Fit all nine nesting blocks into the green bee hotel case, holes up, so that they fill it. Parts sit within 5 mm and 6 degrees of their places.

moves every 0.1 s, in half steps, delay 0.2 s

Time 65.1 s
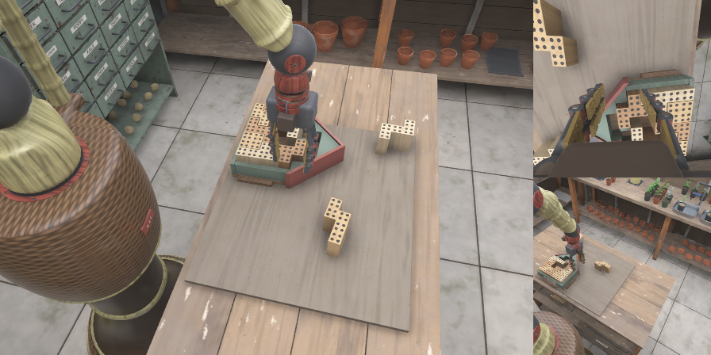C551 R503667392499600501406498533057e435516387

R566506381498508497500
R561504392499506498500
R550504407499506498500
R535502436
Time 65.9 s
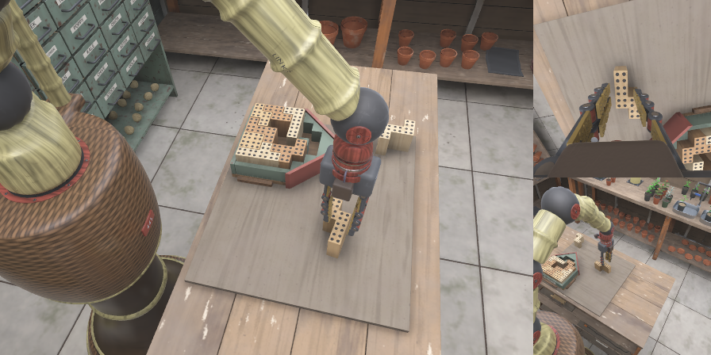C551 R524670356499600501409499541041e448527368

hold
R499510498
R499520498500502500500
R499530498
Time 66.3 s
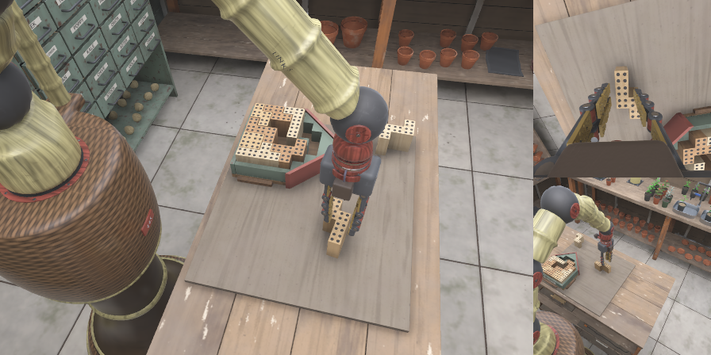C551 R524670356500600500409499541041e449526368

R499528498500500500460
R497520500
R497506500
hold
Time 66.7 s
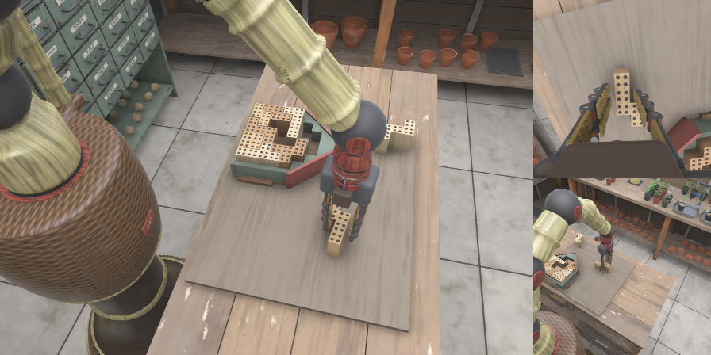C551 R524677356499600500409499541041e452530367

R499496498
R499498498
hold
hold
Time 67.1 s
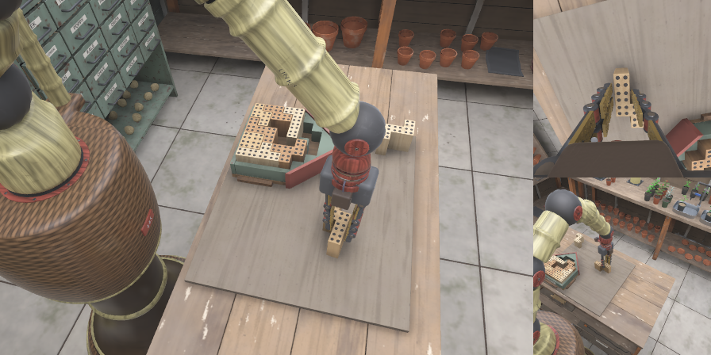C551 R524677356499600500409499541029e452530367

hold
R495482516
R493462538500498500500
R488428574499494498500
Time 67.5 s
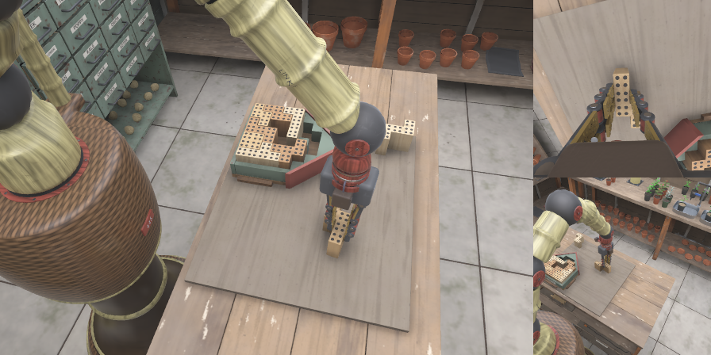C551 R524677356499600500409499541025e452531367

R481404604500492500500
R479402626500490500500
R478418634501490502500
R479450636501490502500
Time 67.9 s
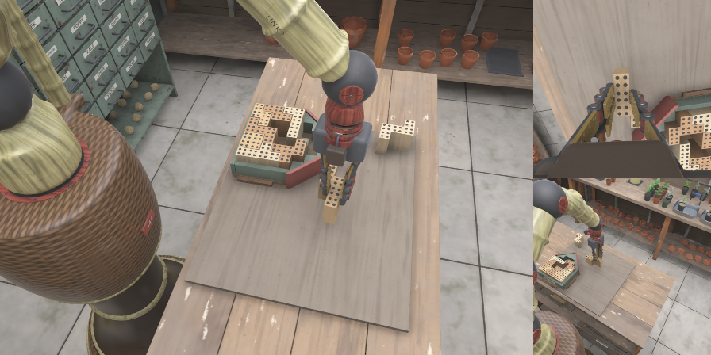C551 R522662373500600499407500537025e445522375

R482476633503490500500
R480494627504490502500
R482498616503490500500
R485502586
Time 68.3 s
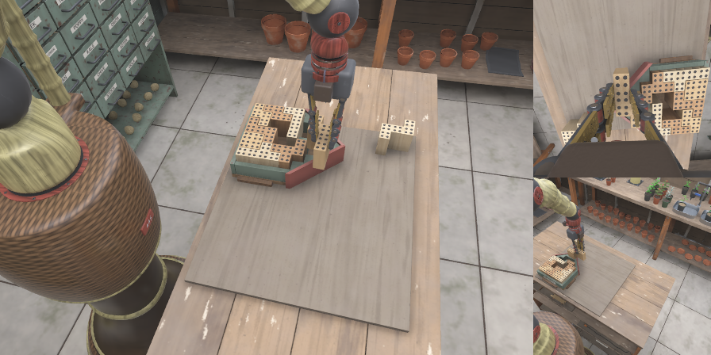C551 R518654402500600499405500530025e438516389

R489502556503496500500
R495502524
R498502504
R498504497
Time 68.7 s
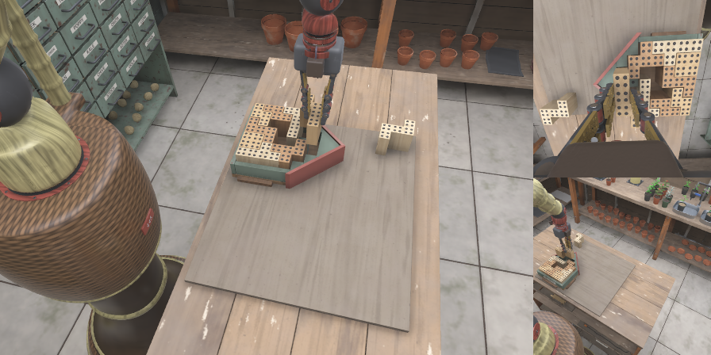C551 R516655419499600499403500526025e437516397

R496502498
R497500500
hold
R497498500
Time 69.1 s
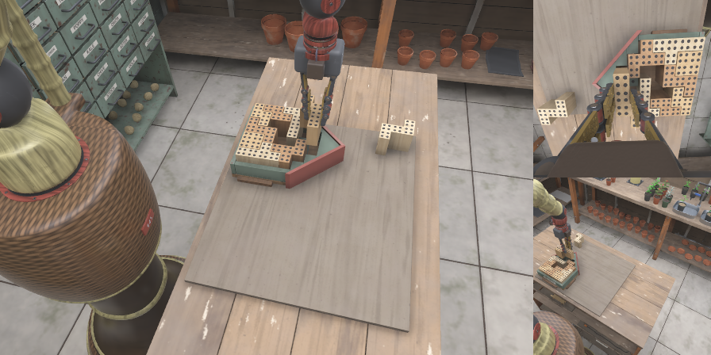C551 R516656419499600500403499526025e438517397

hold
hold
hold
R496500498500500497500
R496504498
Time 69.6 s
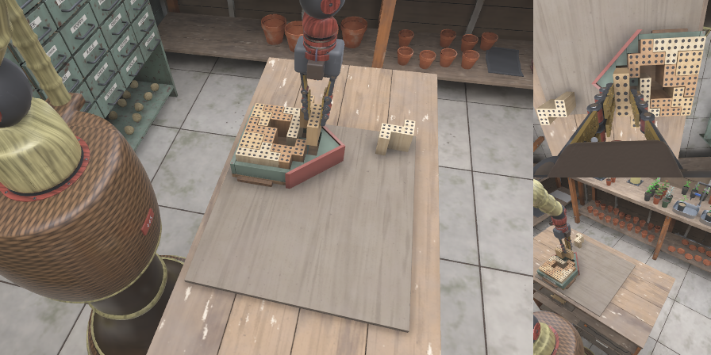C551 R516656419499600500403499526025e438517398

R496508498
R499510498
R499514498
R497518500
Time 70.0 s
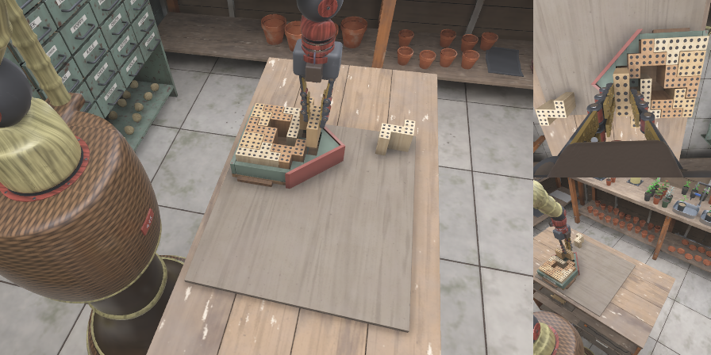C551 R515658419500600500403500526025e438518398

R496528498
R496540498
R497546500
R497542500
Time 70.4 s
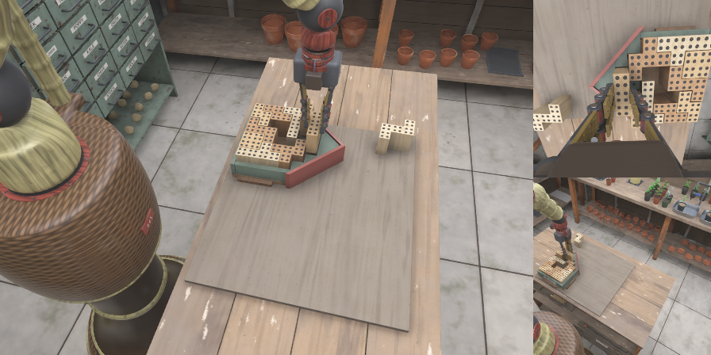C551 R515664419500600500403500526025e441520399

R499532498
R496522498500500500510
R498510497
hold
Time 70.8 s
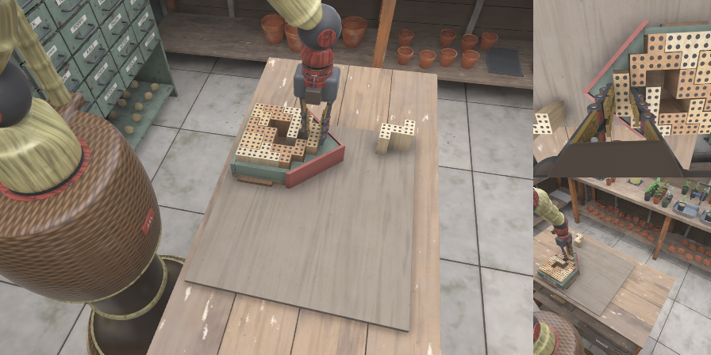C551 R515673419500600500403500526025e445525400

hold
R497496500
hold
hold
